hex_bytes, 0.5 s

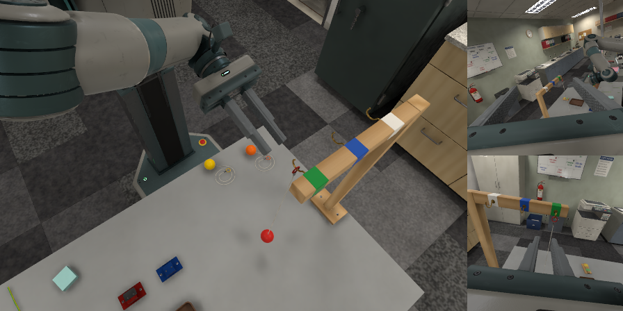R 73 442 282, 60 31 -74, -78 1 -63, 26. L 318 194 689, -23 7 -97, -96 13 24, 128. Camera 1729, 0 87 50, 100 0 0

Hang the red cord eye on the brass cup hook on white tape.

89A87E8A2799A47814CB18008007FF800800800000
